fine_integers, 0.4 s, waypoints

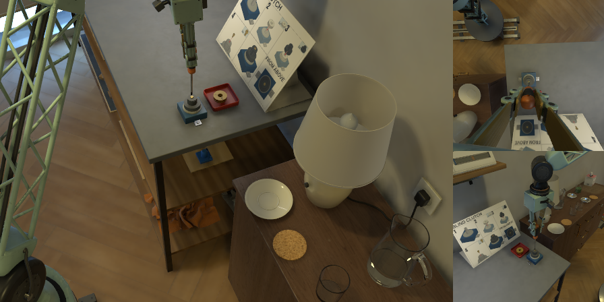R 644 566 258, 6 -1 -100, 16 99 0, 32. Camera 251 -539 1266, 27 56 -78, 92 -39 4
64350,56594,25767,2427,30727,-125,3156

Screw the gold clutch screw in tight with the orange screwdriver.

64434,56310,25752,-7196,29956,185,0
